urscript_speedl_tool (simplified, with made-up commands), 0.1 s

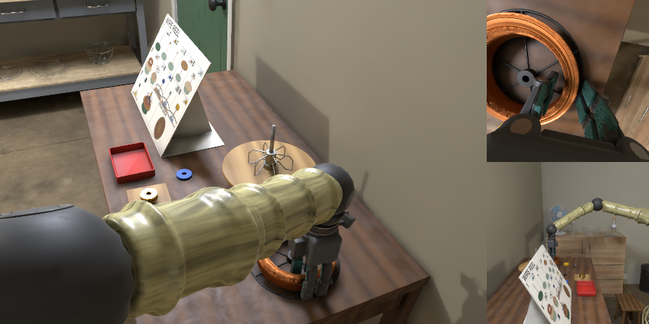R 156 666 513, 1 100 0, 27 0 -96, 45. Camera 697, 2 60 80, 100 -4 0

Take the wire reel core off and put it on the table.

speedl(in_tool([0.004, 0.000, -0.046, 0.00, 0.00, 0.00]), a=5)
rq_move(153)
